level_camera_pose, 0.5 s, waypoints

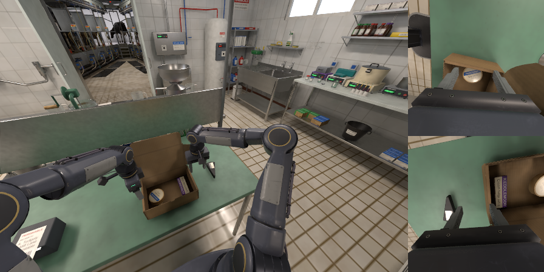R -33 573 471, 0 100 0, -94 0 -34, 61. L -300 572 349, 1 100 1, -54 -1 84, 79. Base. Camera 1544, 0 61 80, 100 0 0
R492643368500600500406500466061 L425643337501600501446499584079 B500500500

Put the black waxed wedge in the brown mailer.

R513647384500600500403500476064 L396643323501600505422498563072
